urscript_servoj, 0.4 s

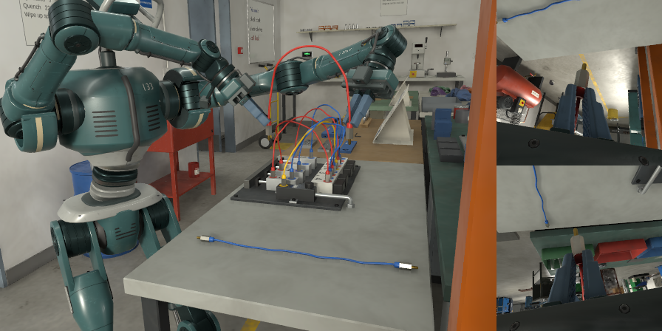R joints 128 -10 -99 92 -92 53 -113, 384 235 309, 48 47 -74, -71 71 0, 10. L joints 102 42 -82 40 -57 104 100, 578 323 316, 1 -62 -78, 100 2 0, 10. Torso joints 417. Base. Camera 1165 -428 469, -76 59 -26, 62 78 -3
servoj([2.2349, -0.1715, -1.7251, 1.6110, -1.6029, 0.9184, -1.9641]) # right
rq_move(232) # right
servoj([1.7755, 0.7310, -1.4309, 0.6979, -0.9937, 1.8135, 1.7396]) # left
rq_move(232) # left
set_torso([0.417])
set_base([0.000, 0.000, 0.0000])

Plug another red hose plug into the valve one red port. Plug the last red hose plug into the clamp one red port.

servoj([2.2350, -0.1729, -1.7248, 1.6098, -1.6024, 0.9193, -1.9642]) # right
rq_move(254) # right
servoj([1.7754, 0.7326, -1.4305, 0.6991, -0.9933, 1.8133, 1.7392]) # left
rq_move(254) # left
set_base([-0.008, 0.017, 0.0299])
